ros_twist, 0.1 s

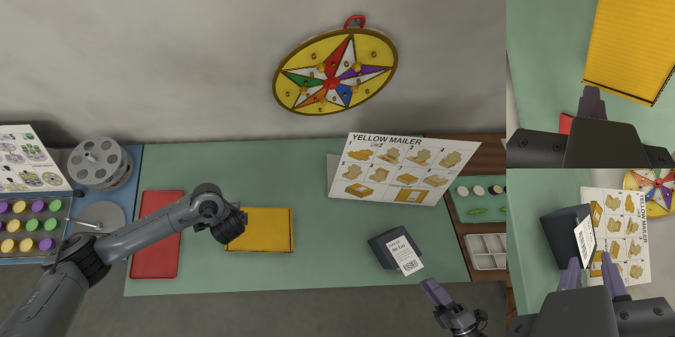R 157 -563 100, 90 40 -20, 18 8 98, 30. L 364 61 172, 31 0 -95, -95 0 -31, 0. Base. Head 0 69. Camera 216 0 963, 36 0 -93, 0 -100 0

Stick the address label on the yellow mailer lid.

right_twist: {linear: {x: 0.002, y: -0.002, z: -0.078}, angular: {x: 0.00, y: 0.00, z: 0.00}}
right_gripper: {position: 0.030}
left_twist: {linear: {x: 0.000, y: 0.000, z: -0.077}, angular: {x: 0.00, y: 0.00, z: 0.00}}
left_gripper: {position: 0.000}
cmd_vel: {linear: {x: 0.000, y: 0.000}, angular: {z: 0.00}}
head: {pan: 0.00, tilt: 0.00}
